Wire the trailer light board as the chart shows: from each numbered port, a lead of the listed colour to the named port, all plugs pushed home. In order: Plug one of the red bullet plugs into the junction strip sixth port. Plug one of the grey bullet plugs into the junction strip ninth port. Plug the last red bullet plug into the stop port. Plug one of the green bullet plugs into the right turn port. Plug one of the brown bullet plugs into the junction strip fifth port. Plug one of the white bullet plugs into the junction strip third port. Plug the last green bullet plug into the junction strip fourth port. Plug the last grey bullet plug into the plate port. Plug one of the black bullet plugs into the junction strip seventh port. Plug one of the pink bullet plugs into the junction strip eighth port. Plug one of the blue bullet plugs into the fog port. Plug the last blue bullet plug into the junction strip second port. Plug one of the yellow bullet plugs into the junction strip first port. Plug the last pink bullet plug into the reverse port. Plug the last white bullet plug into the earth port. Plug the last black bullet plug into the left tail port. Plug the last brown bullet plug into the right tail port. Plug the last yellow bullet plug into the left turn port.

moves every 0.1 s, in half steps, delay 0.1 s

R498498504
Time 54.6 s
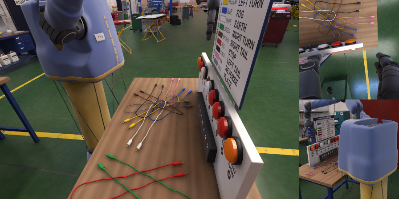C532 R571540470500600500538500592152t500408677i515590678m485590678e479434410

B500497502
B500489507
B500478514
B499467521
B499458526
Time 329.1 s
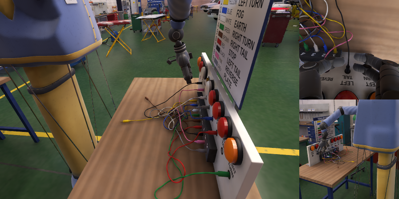C532 R544600458530595497510500599021t500477658i515521660m485521660e512475362

R428510514499428503500
R431514512499426503500e475512445
R435514514499426503500e478508450
R436514516499424503500e477508458
R436516516497424504500
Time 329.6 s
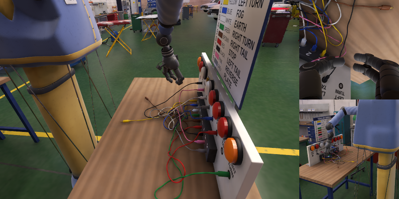C532 R525604461524596514447501585021t500477658i515521660m485521660e507476352

R436516516499426503500
R436520516499426503500
R438518515497426504500e497506490
R439520517496426502500e505500509
R439520517498424501500e506500515
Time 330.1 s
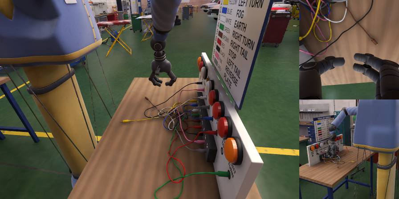C532 R506610466507597524403501526021t500477658i515521660m485521660e506479349

R439522517498424501500
R439524517496426502500
R439526517496426500500
R438528520497428499500e523504551
R436534520497444499500
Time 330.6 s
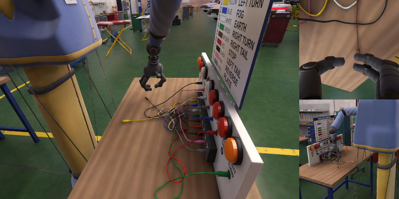C532 R492616469492597521407500465021t500477658i515521660m485521660e509480356

R440536519498462501500
R456530512500480500500
R478520505
hold
hold
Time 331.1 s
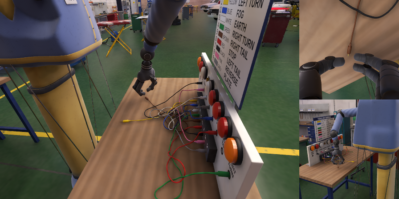C532 R481624472488598518418500443021t500477658i515521660m485521660e512485365

R499498503
hold
R499500503
R503504496500502500500
R507508487500506500500
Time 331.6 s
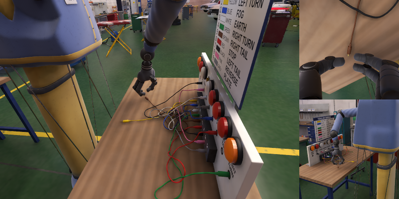C532 R481624472488598518418500443021t500477658i515521660m485521660e512486365

R511522478498512501500
R512536476498518501500
R508542482500514500500
R504536491e491524487
R501524497499502498500
